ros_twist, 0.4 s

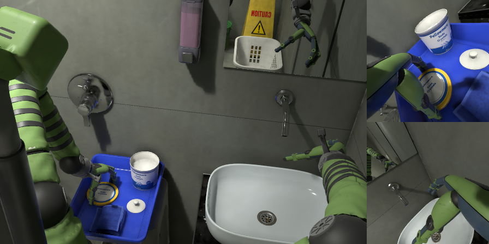R 727 -16 1118, 12 78 -61, 98 -17 -3, 118, tips 15 -28 141, 23 110 144, 6 110 144. L 348 530 719, 0 0 -100, -91 -40 0, 113, tips 15 18 144, 23 -110 144, 6 -110 144. Camera -119 -510 1877, 51 63 -59, 80 -60 4

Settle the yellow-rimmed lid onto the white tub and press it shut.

right_twist: {linear: {x: 0.000, y: 0.000, z: 0.000}, angular: {x: 0.00, y: 0.00, z: 0.00}}
right_gripper: {position: 0.118}
right_thumb: {thumb_x: 0.000, thumb_y: 0.000, thumb_z: 0.000}
right_index: {index_x: 0.000, index_y: 0.000, index_z: 0.000}
right_middle: {middle_x: 0.000, middle_y: 0.000, middle_z: 0.000}
left_twist: {linear: {x: 0.000, y: -0.001, z: 0.020}, angular: {x: 0.00, y: 0.00, z: 0.00}}
left_gripper: {position: 0.098}
left_thumb: {thumb_x: 0.000, thumb_y: 0.000, thumb_z: 0.000}
left_index: {index_x: 0.002, index_y: 0.003, index_z: 0.000}
left_middle: {middle_x: 0.000, middle_y: 0.003, middle_z: 0.000}
